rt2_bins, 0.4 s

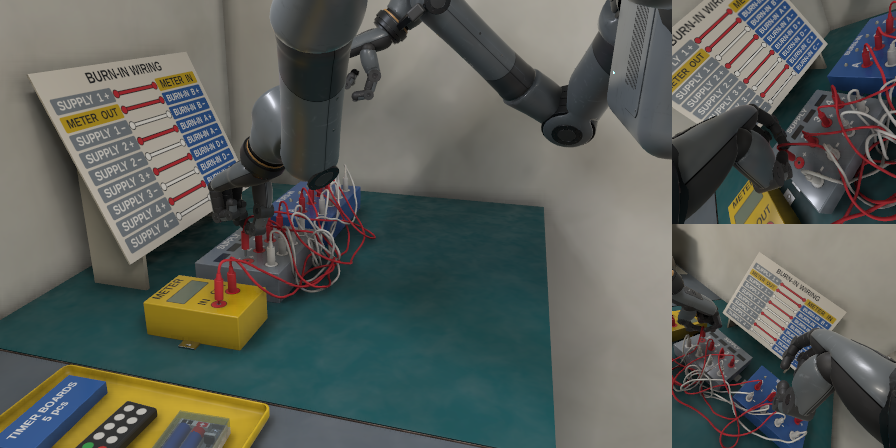R 536 -273 260, 8 18 -98, 98 17 11, 7, tips 18 30 108, 25 63 109, 6 44 75, -13 40 67. L 619 -6 96, 4 -2 -100, -91 41 -4, 0, tips 17 -39 107, 25 -56 109, 6 -44 67, -13 -42 59. Base. Camera 252 762 424, 26 -90 -35, -96 -28 0

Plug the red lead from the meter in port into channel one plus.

0 128 128 128 128 128 128 236 128 128 128 128 128 128 128 128 128 128 128 128 127 127 122 128 128 128 255 128 128 128 128 128 128 128 128 131 128 129 130 128 128 128
